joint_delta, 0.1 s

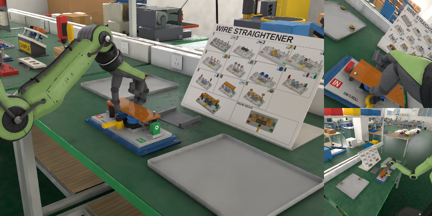R joints 18 8 103 -86 12, 563 -221 75, -1 -1 -100, 98 -21 -1, 52, tips 15 10 124, 24 77 125, 6 77 125, -10 43 55. Torso joints 716. Base. Camera -130 -883 423, 74 58 -35, 62 -79 1

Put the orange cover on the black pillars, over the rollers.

R496499495509500485t501533493i499484497m500484496r500500500
